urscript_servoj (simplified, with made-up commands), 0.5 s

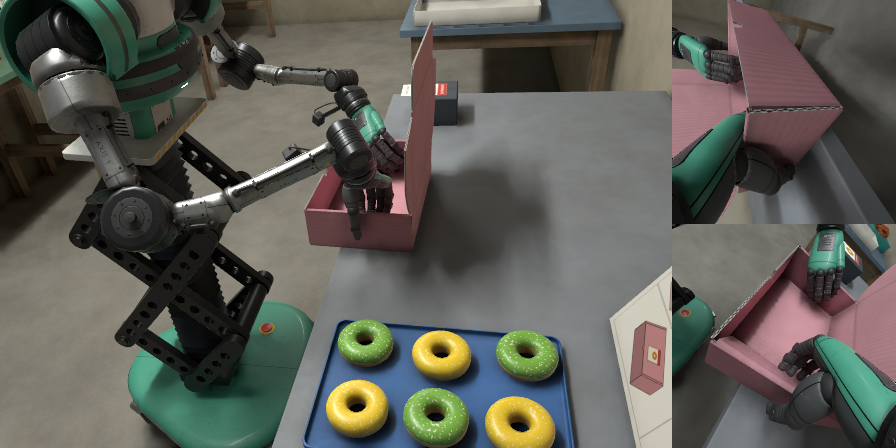R joints 30 32 -29 96 66 -86 -56, 449 -144 846, -1 -11 -99, 7 99 -11, 44, tips 15 18 124, 21 76 125, 4 76 125, -12 77 121, -28 79 109. L joints 6 34 -23 110 50 -48 -78, 475 129 820, 64 5 -77, -4 100 3, 6, tips 14 -37 123, 21 -57 124, 4 -59 124, -13 -60 121, -27 -59 109. Torso joints 294. Base. Camera 625 -989 1442, -21 80 -56, 98 19 -10
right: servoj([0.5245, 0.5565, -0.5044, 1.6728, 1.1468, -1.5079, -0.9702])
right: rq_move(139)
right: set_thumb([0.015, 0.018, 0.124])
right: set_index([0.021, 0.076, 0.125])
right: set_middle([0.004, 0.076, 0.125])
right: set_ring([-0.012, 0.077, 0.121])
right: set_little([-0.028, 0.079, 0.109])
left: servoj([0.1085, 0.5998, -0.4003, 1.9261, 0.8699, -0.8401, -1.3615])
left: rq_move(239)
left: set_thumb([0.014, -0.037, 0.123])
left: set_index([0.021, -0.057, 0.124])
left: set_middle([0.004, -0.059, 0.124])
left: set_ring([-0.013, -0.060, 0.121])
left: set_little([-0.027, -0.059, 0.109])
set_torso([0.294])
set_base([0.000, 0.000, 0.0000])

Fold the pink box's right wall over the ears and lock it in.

right: servoj([0.5774, 0.5359, -0.5699, 1.6574, 1.0672, -1.5495, -0.9206])
right: rq_move(144)
right: set_thumb([0.015, 0.020, 0.124])
right: set_index([0.021, 0.076, 0.126])
right: set_middle([0.004, 0.075, 0.125])
right: set_ring([-0.012, 0.074, 0.121])
right: set_little([-0.028, 0.076, 0.109])
left: servoj([0.0993, 0.6041, -0.4049, 1.9028, 0.8968, -0.8044, -1.4071])
left: rq_move(255)
left: set_thumb([0.016, -0.046, 0.120])
left: set_index([0.021, -0.054, 0.123])
set_base([0.000, 0.000, -0.0001])
